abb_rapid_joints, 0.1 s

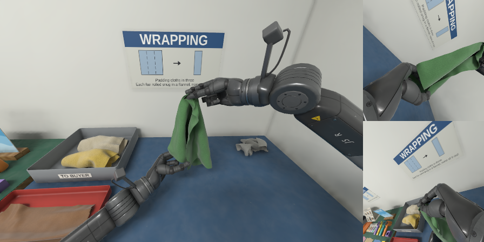R joints 104 47 -57 110 -104 52 -75, 542 -52 1177, 13 94 -31, 99 -13 0, 0, tips 11 47 123, 24 50 126, 6 60 124, -10 43 56, -22 41 51. L joints 47 32 -49 114 6 -14 137, 522 -38 955, 6 -98 19, -100 -7 -2, 28, tips 15 -25 124, 24 -69 126, 7 -69 125, -10 -40 66, -22 -39 59. Torso joints 166. Base. Head -3 16. Camera 187 -6 1275, 89 -5 -45, -5 -100 1
T_ROB_R: MoveAbsJ [103.6,47.2,-56.5,110.0,-104.5,51.8,-75.1], vmax, fine, tool0;
T_ROB_R: g_MoveTo 0.0;
T_ROB_R: Set_thumb [11.2,47.1,123.5];
T_ROB_R: Set_index [24.3,50.0,125.7];
T_ROB_R: Set_middle [5.6,60.2,123.8];
T_ROB_R: Set_ring [-9.6,42.9,55.9];
T_ROB_R: Set_little [-21.6,41.5,51.3];
T_ROB_L: MoveAbsJ [46.6,31.7,-49.0,114.5,6.3,-14.0,136.9], vmax, fine, tool0;
T_ROB_L: g_MoveTo 28.2;
T_ROB_L: Set_thumb [15.0,-25.4,124.1];
T_ROB_L: Set_index [24.1,-68.6,125.7];
T_ROB_L: Set_middle [6.7,-68.6,125.5];
T_ROB_L: Set_ring [-9.9,-40.4,65.9];
T_ROB_L: Set_little [-21.6,-38.8,59.5];
Set_torso [166.5];
Set_base [0.0,0.0,0.0];
Set_head [-3.0,16.0];

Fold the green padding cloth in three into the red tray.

T_ROB_R: MoveAbsJ [103.5,47.2,-56.6,110.0,-104.5,51.7,-75.1], vmax, fine, tool0;
T_ROB_R: Set_thumb [20.1,82.9,102.5];
T_ROB_R: Set_index [16.8,29.5,115.4];
T_ROB_R: Set_middle [5.4,44.7,116.3];
T_ROB_R: Set_ring [-9.7,43.1,55.7];
T_ROB_R: Set_little [-21.3,41.5,51.3];
T_ROB_L: MoveAbsJ [46.6,31.6,-49.1,114.4,6.3,-14.0,136.9], vmax, fine, tool0;
T_ROB_L: Set_index [24.1,-68.5,125.7];
T_ROB_L: Set_middle [6.7,-68.8,125.6];
T_ROB_L: Set_ring [-9.9,-40.4,66.0];
T_ROB_L: Set_little [-21.0,-39.5,58.6];
Set_base [-0.1,-0.3,0.0];
